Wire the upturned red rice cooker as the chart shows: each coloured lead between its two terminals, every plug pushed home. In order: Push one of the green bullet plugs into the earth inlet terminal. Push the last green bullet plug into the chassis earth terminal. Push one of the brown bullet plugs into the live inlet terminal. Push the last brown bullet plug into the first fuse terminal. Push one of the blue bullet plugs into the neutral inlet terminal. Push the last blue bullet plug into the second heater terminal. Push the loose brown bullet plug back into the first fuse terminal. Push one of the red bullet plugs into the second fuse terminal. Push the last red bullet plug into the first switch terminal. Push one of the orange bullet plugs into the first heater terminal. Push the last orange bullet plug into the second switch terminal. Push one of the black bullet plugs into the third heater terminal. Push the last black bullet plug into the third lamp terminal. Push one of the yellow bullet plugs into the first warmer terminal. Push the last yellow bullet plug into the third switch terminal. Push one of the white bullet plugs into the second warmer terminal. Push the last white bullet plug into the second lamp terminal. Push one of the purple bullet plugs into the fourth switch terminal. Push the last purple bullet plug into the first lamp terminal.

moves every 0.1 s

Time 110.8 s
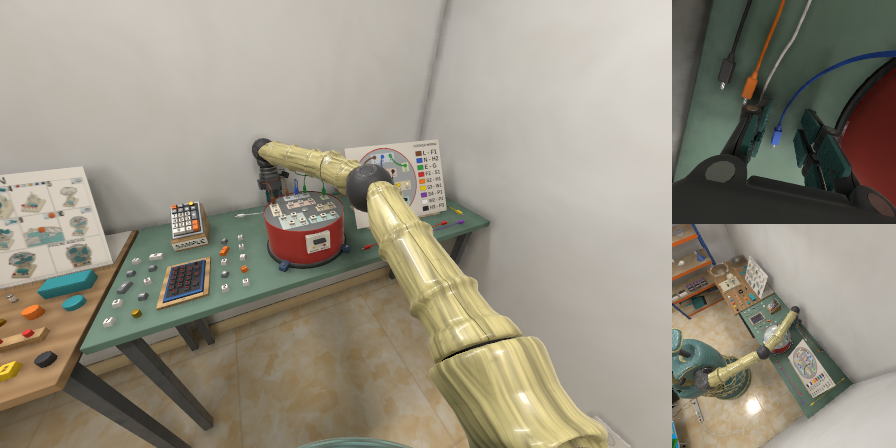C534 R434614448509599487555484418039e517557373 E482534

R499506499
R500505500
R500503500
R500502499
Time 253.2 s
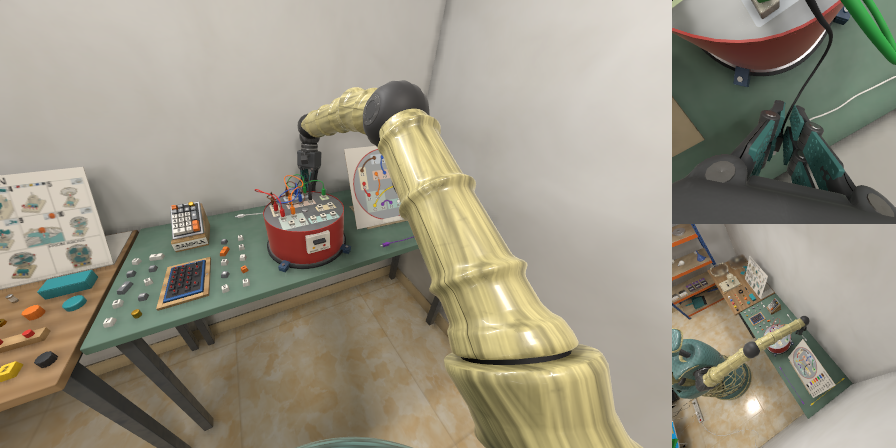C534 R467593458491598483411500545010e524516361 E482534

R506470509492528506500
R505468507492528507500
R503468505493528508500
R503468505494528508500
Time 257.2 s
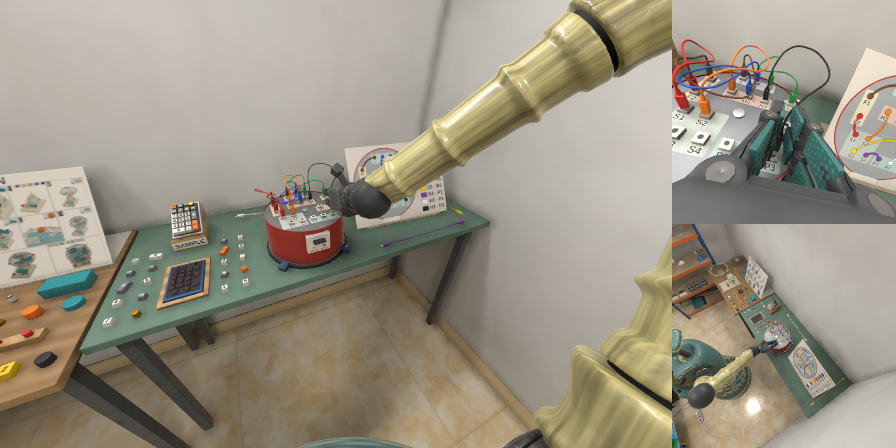C534 R493574399462540583591500541010e591469306 E482534

R501503496
R502502494499500500500
R503502492
R503503491
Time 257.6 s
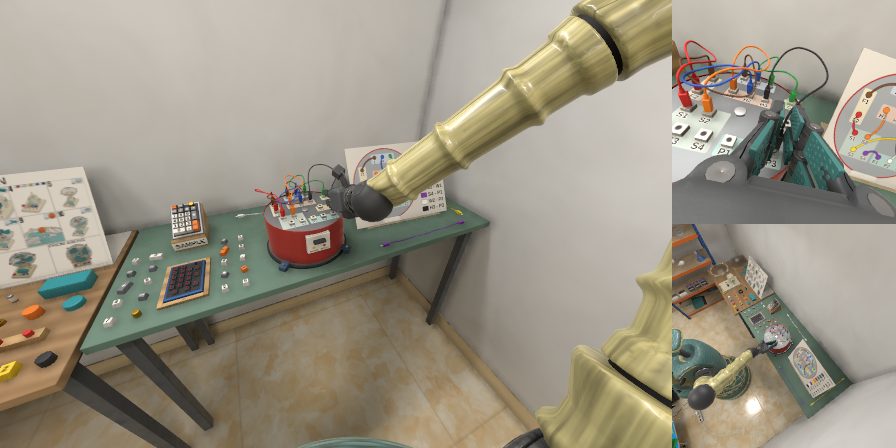C534 R493574397462539584591500541011e592469307 E482534

R503505493
R502506494499500499490
R501507497
R500508499
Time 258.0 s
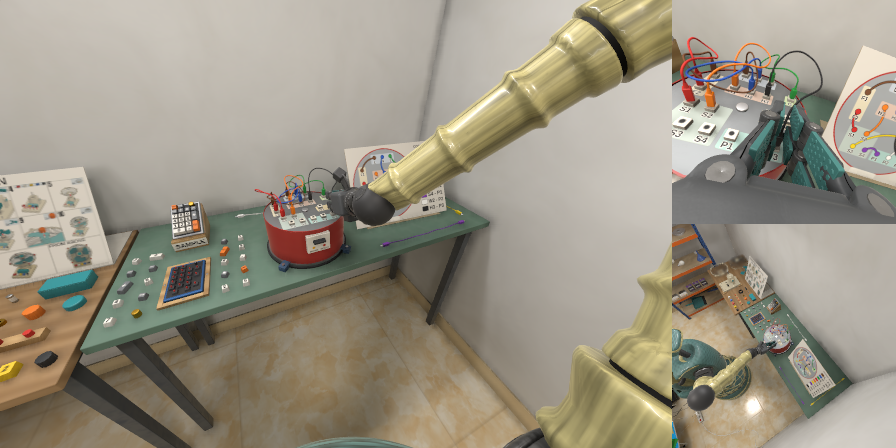C534 R494575396462539584591499541010e593470307 E482534

R500509500
R500509501
R500507500
hold
R500504500
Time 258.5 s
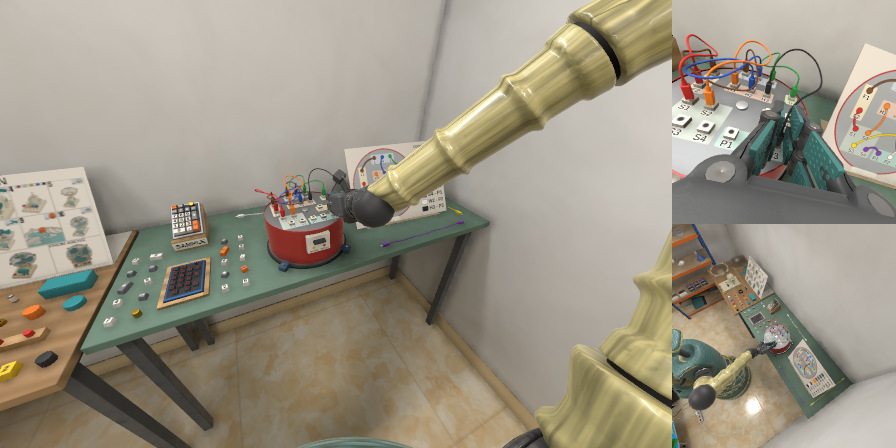C534 R494576396462539584591499541010e592470308 E482534

R500502500
hold
hold
R500500500500500500500
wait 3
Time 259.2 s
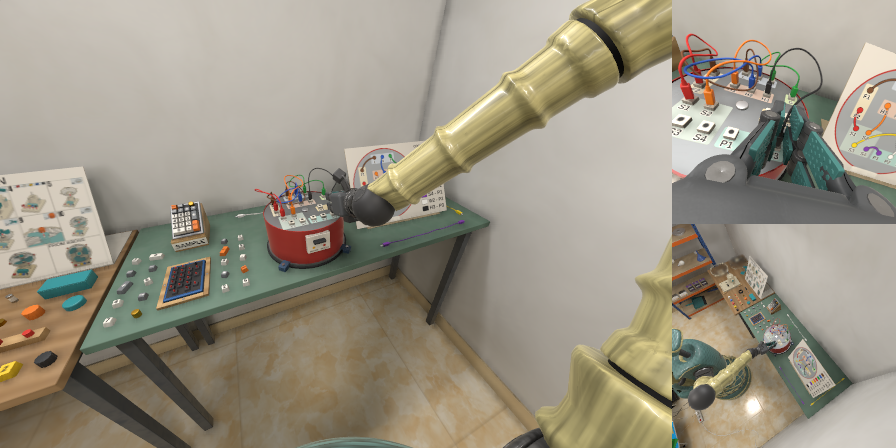C534 R494576396462540584591500541010e592470307 E482534

R500500500500500500510
R500500500500500500507
hold
hold
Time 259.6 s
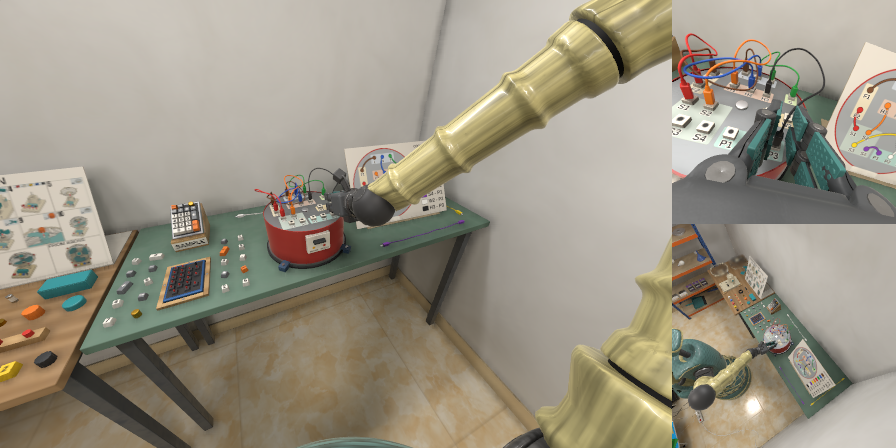C534 R494576396462540584591500541017e592470307 E482534

R500499498
R504494488499500500500
R509489478
R508484479e515494474
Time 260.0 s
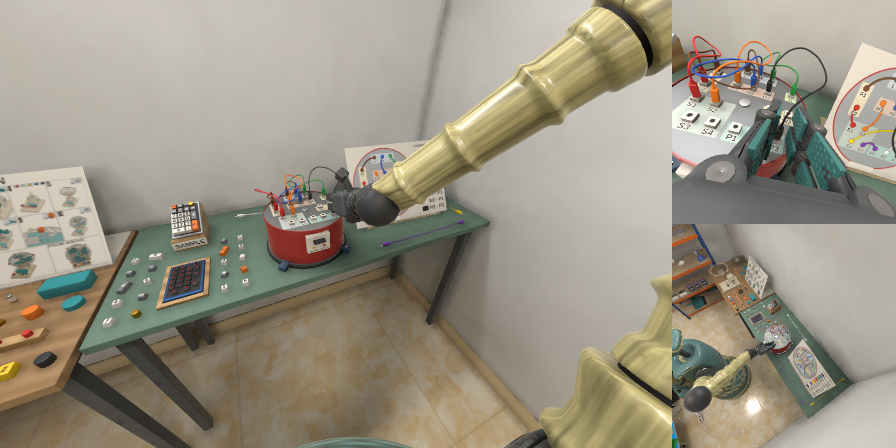C534 R496574391462540583591500542017e594468301 E482534

R505483488e531509489
R503484493e549526504
R504484493e555535509
R503483491e548534508
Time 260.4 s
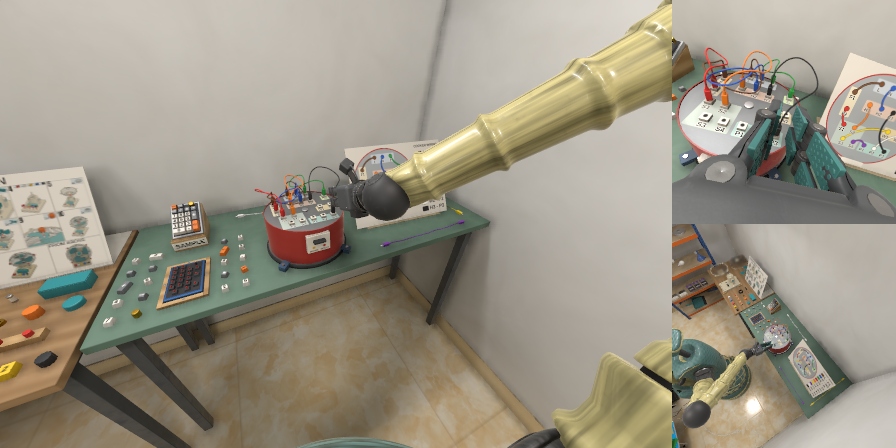C534 R498566387462541583591500541017e612476300 E482534

R501482493e538529506
R501481496e531524504
R501485499e520517503
R500492499e510508502
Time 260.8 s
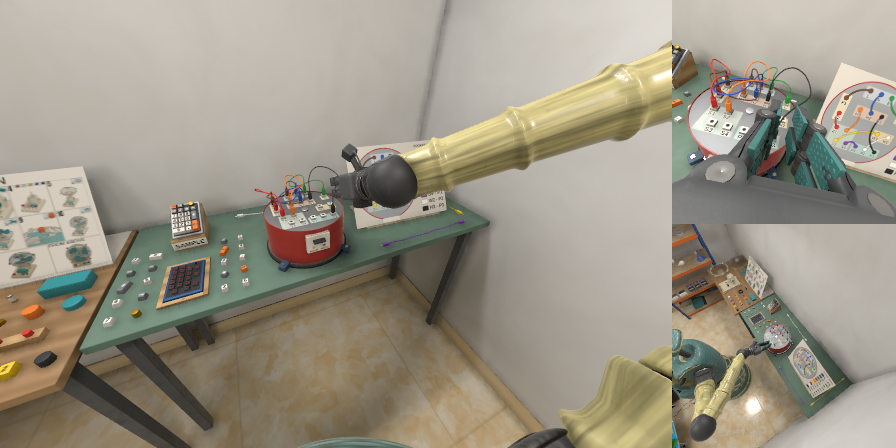C534 R499559384462541583591500541017e625486302 E482534

hold
hold
hold
hold
hold
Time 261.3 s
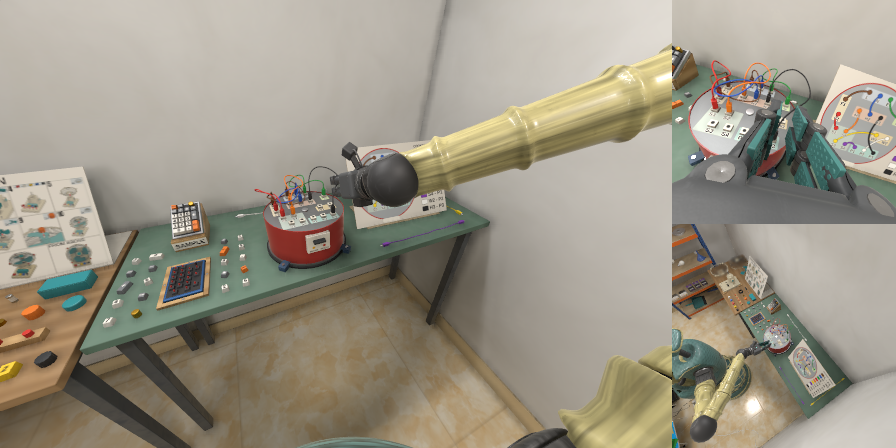C534 R499558384462540583591500541017e626487302 E482534

R499499501500499500500
R497497503500499501500
R494495505501498503500e500501501
R491492507501497504500e500502502
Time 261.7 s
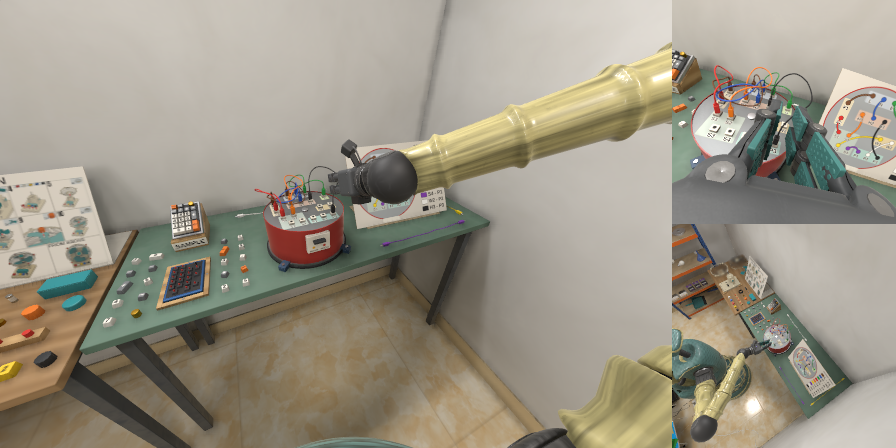C534 R497557386459539583590502544017e626487303 E482534

R490488510501496505500e502503503
R488485512501494507500e502504504
R486484513501493507500e503505505
R485481515502492508500e503506506
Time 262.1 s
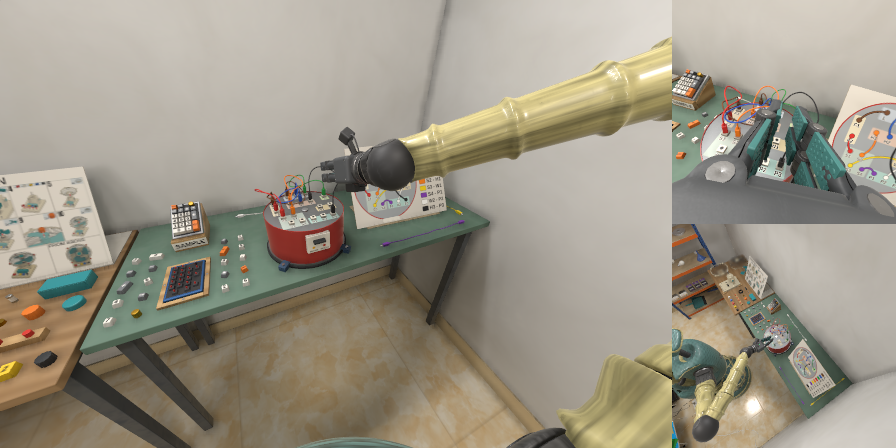C534 R492550391449534579585510551017e626488304 E482534

R484479517502491509500e503507507
R485478518501490509500e504508508
R486477518501489508500e505510508
R488477518501488507500e506511509
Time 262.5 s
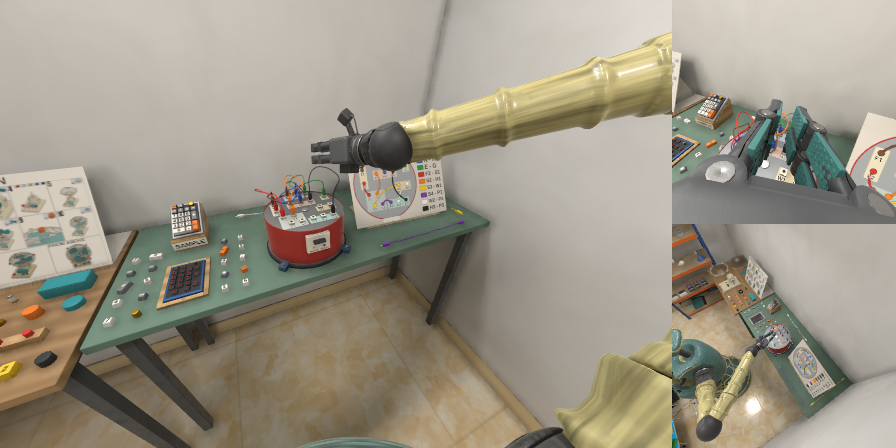C534 R485541399434526571575519563017e626490307 E482534

R491478518500488507500e506511509
R494479519500487506500e506512510
R497482519499487504500e506513511
R501486519498487502500e506513511
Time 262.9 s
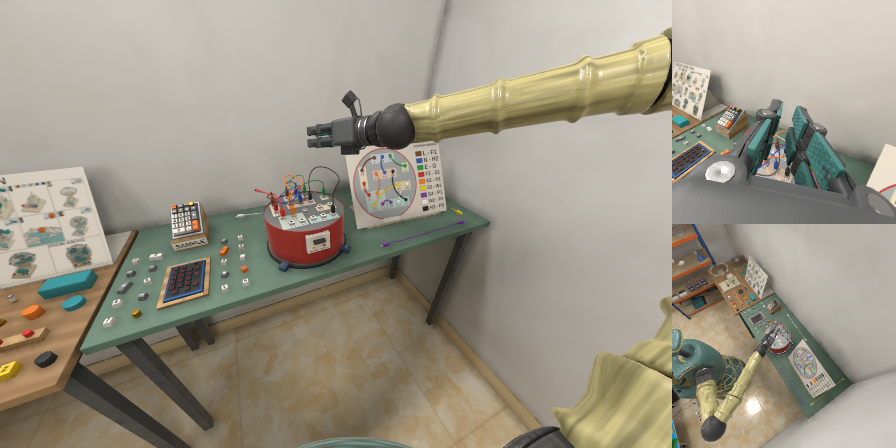C534 R483533407420522557560525576017e628494311 E482534

R506490520498488500500
R512495521497489497500
R517500522495489495500e504513510
R522505522494491493500e505515511
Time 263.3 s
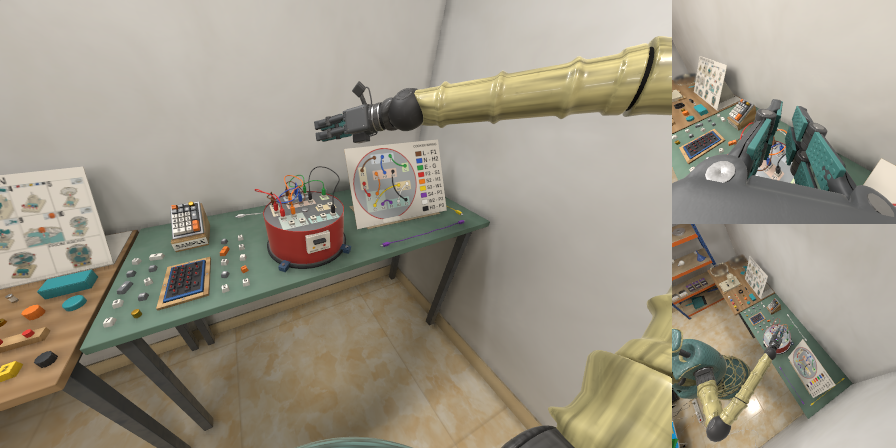C534 R489531416414529541549526583017e630499315 E482534

R529510524493493491500e505514510
R536514525492495489500e504512509
R542518526491497487500e503511509
R547522526490499485500e503511508
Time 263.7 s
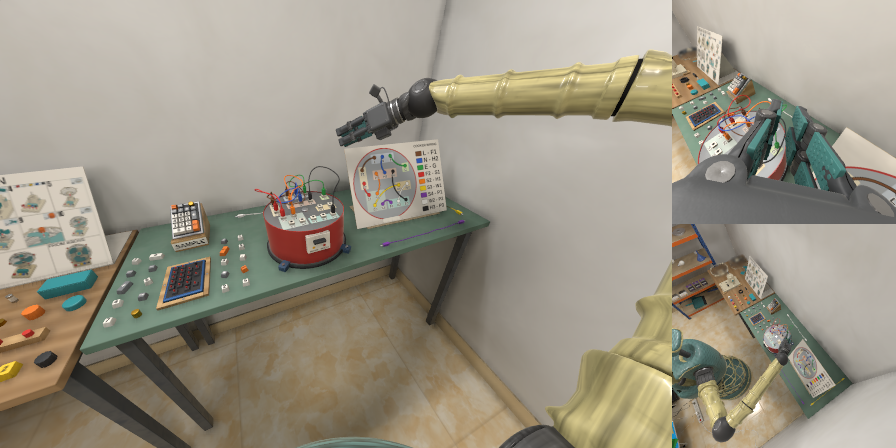C534 R505538427418548531548528583017e632505319 E482534

R552524526489501484500e502510508
R558525525489504483500e502510507
R563524523488506482500e503509506
R566524521488508482500e502509506
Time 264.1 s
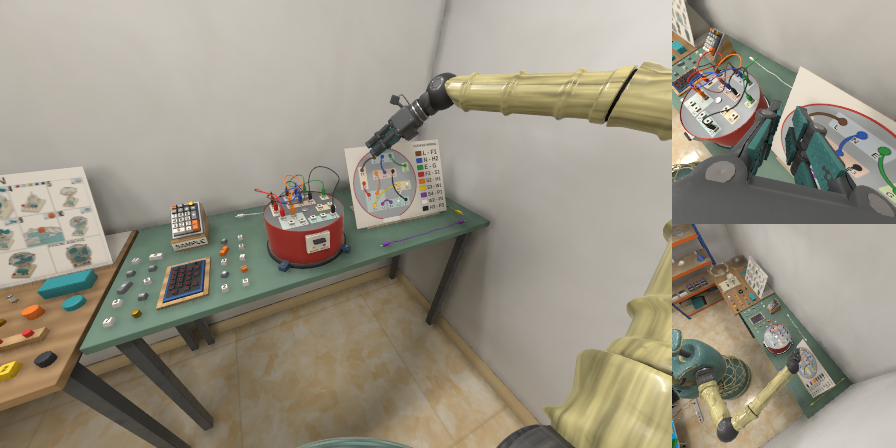C534 R531549439435571525560528575017e633511322 E482534

R569523519487510482500e501508506
R570522515487512482500e501508506
R570519512488513482500e501507505
R567516509489513483500e501507505
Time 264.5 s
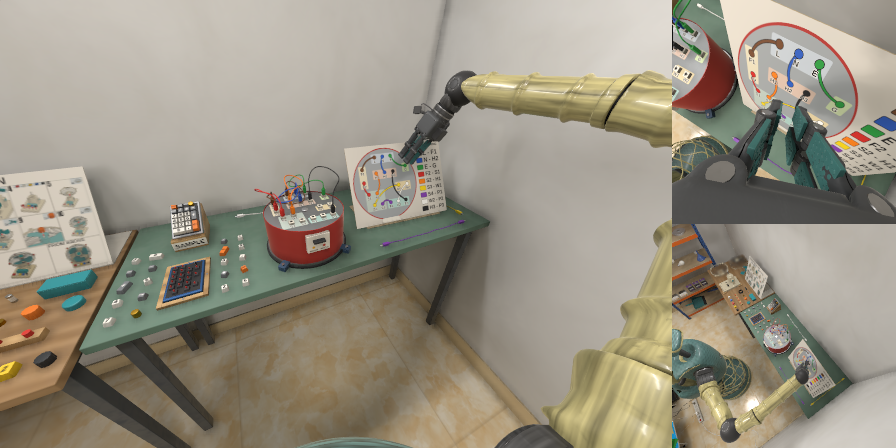C534 R562558446459589520578523558017e635515325 E482534

R565514505488513484500e500506505
R561511502489513485500e500505505
R557508500490513486500e500505504
R551506497491513487500e500505503
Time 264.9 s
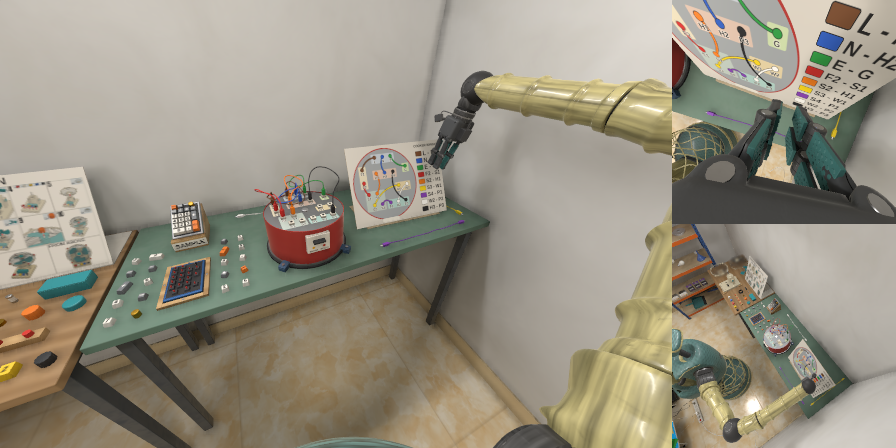C534 R586563447479597512590515540017e636519326 E482534

R545505496492512488500e500504503
R539503495493510490500e500503503
R532501495494508492500e500502502
R526501496495507493500e499502502
